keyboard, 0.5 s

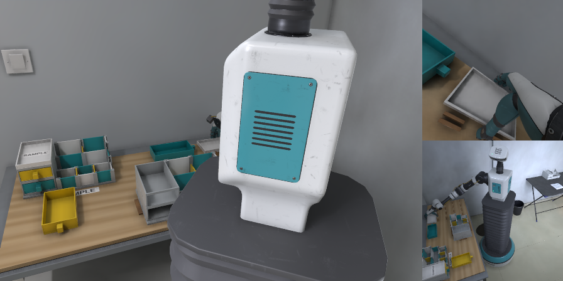R 56 658 1301, -1 100 3, -39 -3 92, 96, tips 15 -19 119, 21 111 121, 4 112 122, -12 113 118, -28 103 103. Base. Camera 692, 2 44 90, 100 -3 0

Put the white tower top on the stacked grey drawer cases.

> f3 x3 thumb 0 6 4 index 1 -2 2 middle 0 -9 3 ring -1 -9 4
